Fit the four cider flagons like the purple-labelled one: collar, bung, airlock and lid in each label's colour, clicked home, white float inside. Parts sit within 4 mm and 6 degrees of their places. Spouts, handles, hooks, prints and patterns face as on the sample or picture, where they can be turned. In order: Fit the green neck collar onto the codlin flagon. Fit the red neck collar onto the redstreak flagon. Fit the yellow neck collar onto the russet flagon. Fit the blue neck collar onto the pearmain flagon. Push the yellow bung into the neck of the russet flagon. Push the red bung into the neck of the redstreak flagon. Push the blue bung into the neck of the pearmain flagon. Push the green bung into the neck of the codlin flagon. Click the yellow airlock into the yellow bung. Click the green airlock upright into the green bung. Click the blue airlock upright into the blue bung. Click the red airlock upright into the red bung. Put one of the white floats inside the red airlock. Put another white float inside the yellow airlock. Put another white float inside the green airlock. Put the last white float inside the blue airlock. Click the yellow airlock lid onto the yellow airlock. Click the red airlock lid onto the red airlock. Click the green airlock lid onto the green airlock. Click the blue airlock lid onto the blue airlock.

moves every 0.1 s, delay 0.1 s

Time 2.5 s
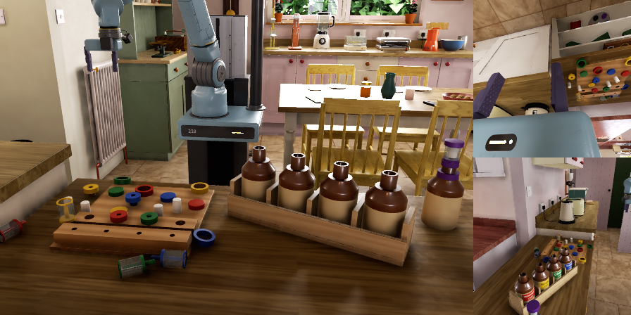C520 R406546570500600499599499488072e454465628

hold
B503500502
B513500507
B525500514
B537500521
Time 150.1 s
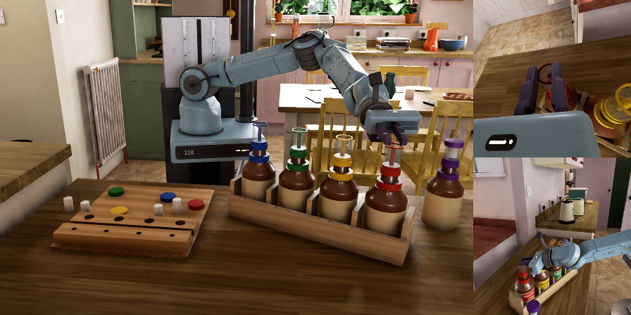C520 R577558431498522402400504503018e559529557

R499501500
R496492501
R489484503503500502500
R476483509503499501500
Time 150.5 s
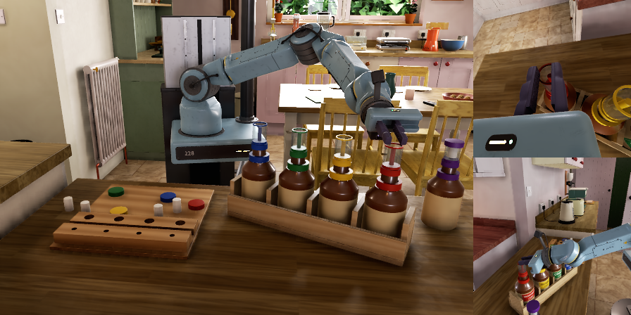C520 R576557431497526403400501503018e556523556

R465491514504499500500
R456495517505499500500
R450497518506499500500
R448498519506500500500
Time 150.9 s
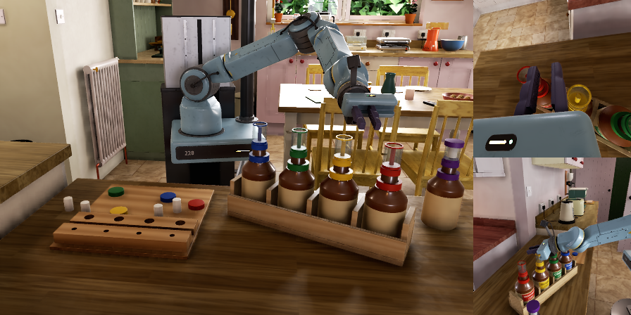C520 R565552436498530405400500502018e556516563

R449499519505500500500
R449501518506499500500
R449502518506499500500
R448503517506499500500
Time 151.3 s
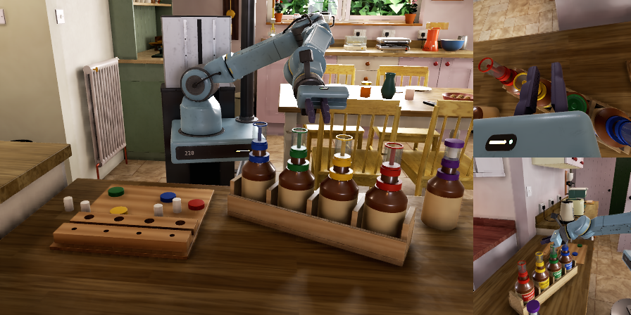C520 R542551444500538407400500500018e558516569

R449505517507499500508
R449507517507499500500
R449509517508499500500
R449512515508499500500e481482481
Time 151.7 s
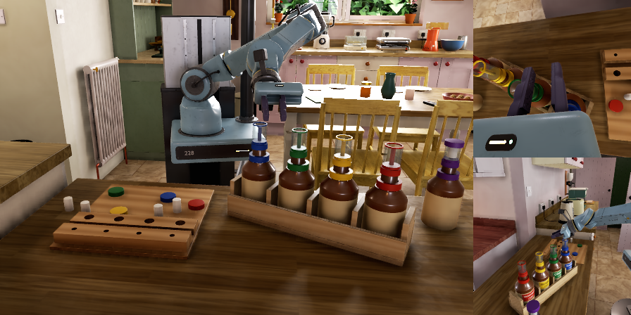C520 R517553453502547412400500498026e553509567

R449514515508498500500e479484477
R451517514509498501500
R452520512509499501500
R453526511510498500500
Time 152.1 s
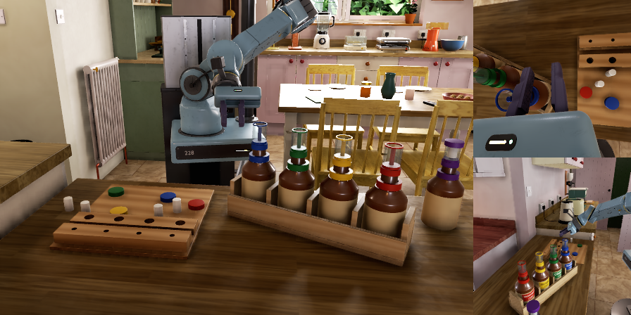C520 R495559459504558418400500495026e544501558

R456530509511498500500
R459535506511498501500
R465540503511498501500e476514459
R470545500511498501500e480522459
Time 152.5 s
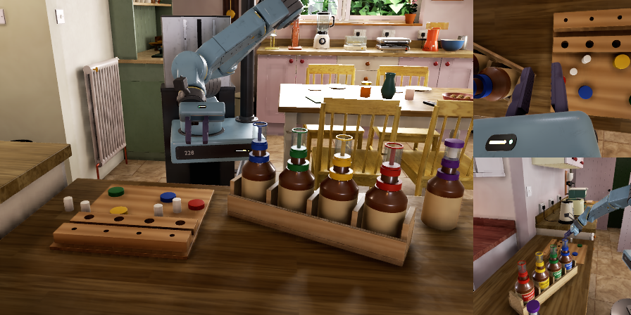C520 R477570463505568427400500493026e531499542

R476548497511498501500e482527461
R483546496510498501500e486529467
R489541496507498500500e491528474
R494529498504499500500
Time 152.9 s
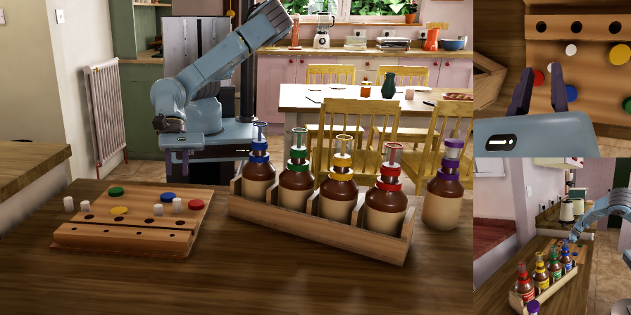C520 R466590462507579439401500489026e523510526

R497516499
R500506500
R500502500
hold
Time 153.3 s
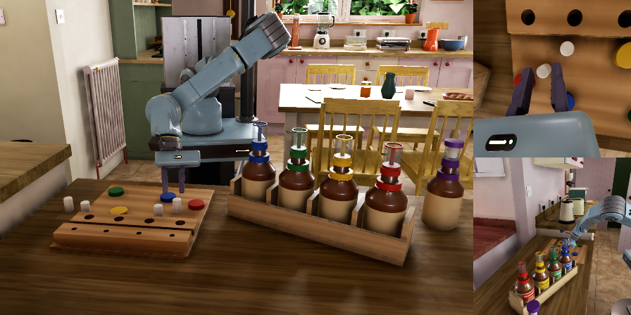C520 R463601461507582443401500488026e521517521

hold
R502502500
R503505501
R504508501
R504509501
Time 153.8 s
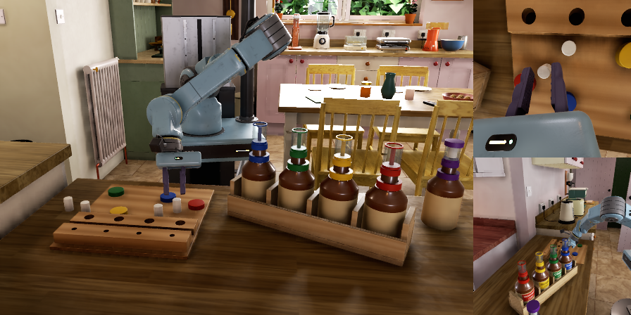C520 R464602462507582443401500488026e522517521

R502508500
R501506500501500500492
R501503500
hold
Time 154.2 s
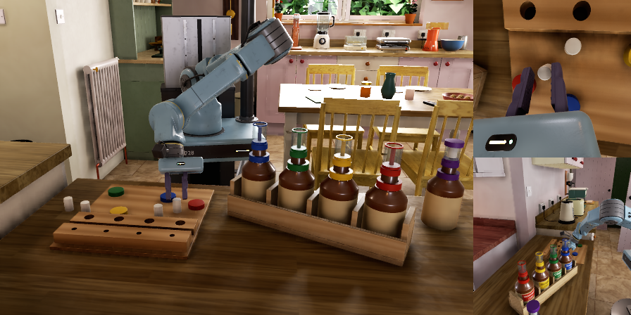C520 R465605462507582443401500488026e523520520

R501500500500500500497
R502500500
hold
hold
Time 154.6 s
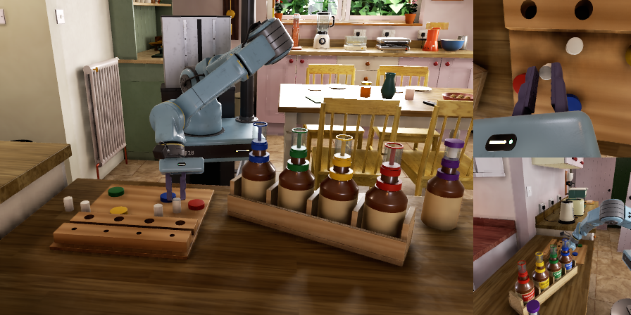C520 R465605462507582444401500488019e523520520

hold
R500496500
R500490500
R504481499
R509473498500499500500
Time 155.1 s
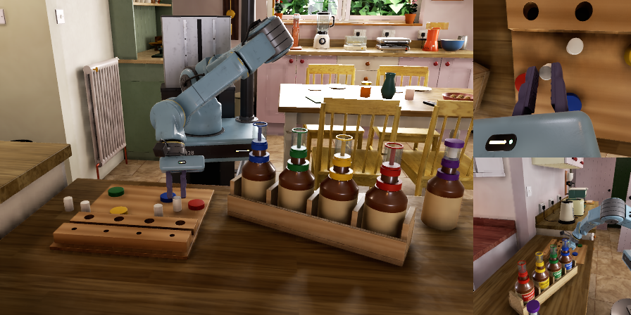C520 R466604462507582444401501488019e523518521

R517465496500498500500e508476521
R525462494500498500500e512476526
R530460492500498501500
R531460492500498501500
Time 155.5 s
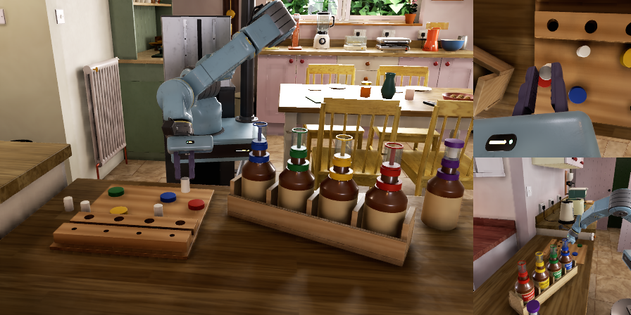C520 R471591461508582444401501486019e526508530

R534460491499497500500
R536462491499497500500
R536463491500497500500
R537464491500497500500e510493521
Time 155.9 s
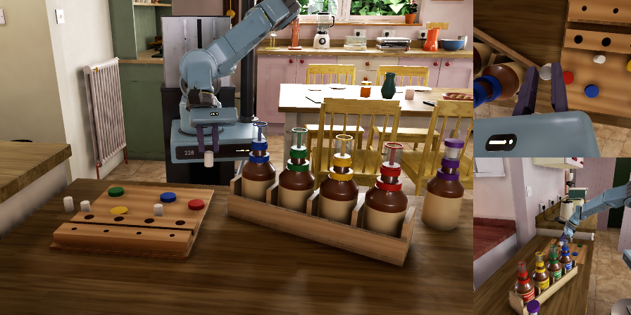C520 R488572457510582444402500482019e531499542

R538467490500497500500
R541469490500497500500
R542471490500497500500
R543473490500497500500
